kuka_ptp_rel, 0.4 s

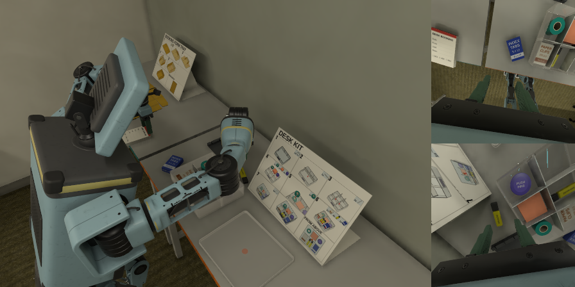R joints 115 5 -93 57 -85 89 -18, 595 -28 132, -2 0 -100, -94 34 2, 48. L joints 136 65 -92 136 -69 96 -109, 327 262 232, 0 -1 -100, 0 -100 1, 54. Torso joints 444. Base. Camera 65 -810 1012, 37 67 -65, 85 -52 -6

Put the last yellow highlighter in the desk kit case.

R: PTP_REL {A1 -1.62, A2 -10.17, A3 -0.22, A4 -19.28, A5 -0.34, A6 -0.10, A7 -9.07}
L: PTP_REL {A1 0.00, A2 -0.14, A3 -0.01, A4 -0.04, A5 0.01, A6 -0.02, A7 0.09}
